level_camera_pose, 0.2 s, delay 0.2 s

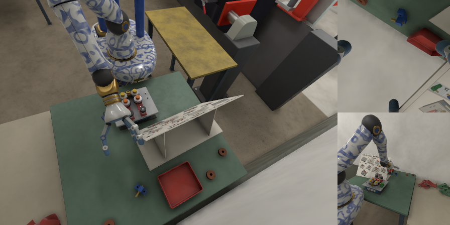R -79 560 199, 39 48 -79, 89 2 45, 130, tips 0 -73 147, 63 36 147, -64 37 146. Base. Camera 725, 10 85 52, 99 -12 0
R480640300539548421589502545130t500500500i500500500m500500500 B500500500

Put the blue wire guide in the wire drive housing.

R479640299539548421589502545130t500499500i500500499m500500501
